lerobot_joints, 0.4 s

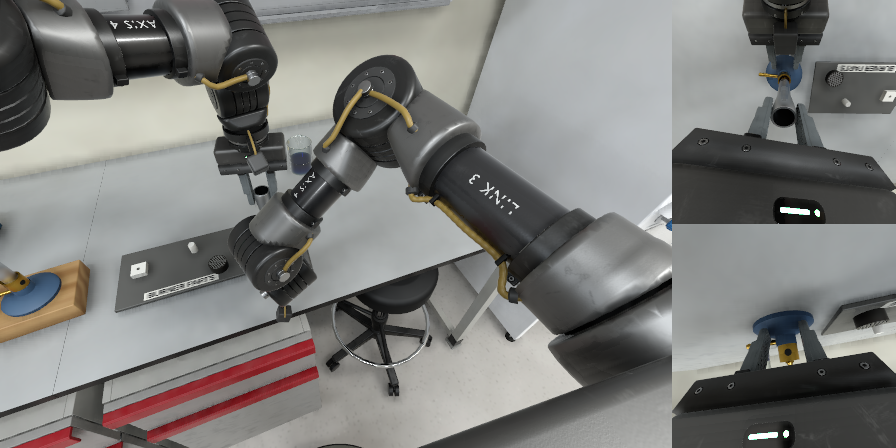R joints 98 -10 -128 105 -66 -45 -156, 548 -5 25, 71 7 -70, -9 100 0, 40. L joints 113 -8 -116 65 -73 33 155, 581 -4 185, 0 0 -100, 14 99 0, 31. Torso joints 778. Camera 126 -21 576, 65 -18 -73, -27 -96 0
{"right_j1.pos": 97.9, "right_j2.pos": -9.9, "right_j3.pos": -128.2, "right_j4.pos": 105.4, "right_j5.pos": -66.3, "right_j6.pos": -44.9, "right_j7.pos": -156.2, "right_grip.pos": 37, "left_j1.pos": 113.2, "left_j2.pos": -8.3, "left_j3.pos": -116.0, "left_j4.pos": 65.2, "left_j5.pos": -72.6, "left_j6.pos": 32.9, "left_j7.pos": 155.4, "left_grip.pos": 29, "t1.pos": 778.3}

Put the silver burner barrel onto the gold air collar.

{"right_j1.pos": 97.7, "right_j2.pos": -9.8, "right_j3.pos": -128.4, "right_j4.pos": 105.0, "right_j5.pos": -66.0, "right_j6.pos": -44.7, "right_j7.pos": -156.8, "right_grip.pos": 37, "left_j1.pos": 112.2, "left_j2.pos": -7.9, "left_j3.pos": -115.6, "left_j4.pos": 66.3, "left_j5.pos": -72.2, "left_j6.pos": 31.4, "left_j7.pos": 156.3, "left_grip.pos": 0, "t1.pos": 778.1}
